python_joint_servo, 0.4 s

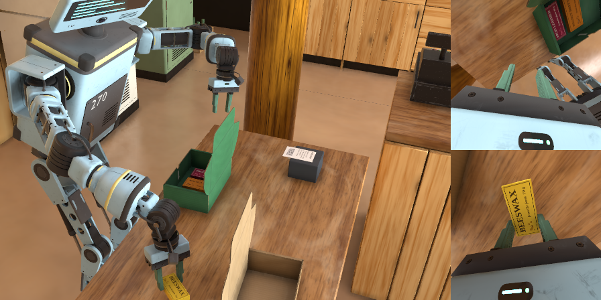R joints 103 46 -109 49 97 -64 41, 606 -511 75, 11 -9 -99, -60 -80 1, 47. L joints 93 59 -72 114 92 -87 11, 439 256 201, 1 -21 -98, -67 -73 15, 44. Torso joints 470. Base. Camera 1094 -1428 1148, -30 79 -53, 93 37 4
right.servo_j([1.793, 0.798, -1.902, 0.848, 1.689, -1.125, 0.710])
right.gripper.move(0.047)
left.servo_j([1.623, 1.037, -1.262, 1.986, 1.600, -1.527, 0.196])
left.gripper.move(0.044)
torso.move(0.470)
base.move(0.000, 0.000, 0.000)

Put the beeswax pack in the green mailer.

right.servo_j([1.936, 0.926, -1.911, 1.282, 1.571, -1.207, 0.913])
right.gripper.move(0.044)
left.servo_j([1.624, 1.037, -1.261, 1.985, 1.600, -1.527, 0.196])
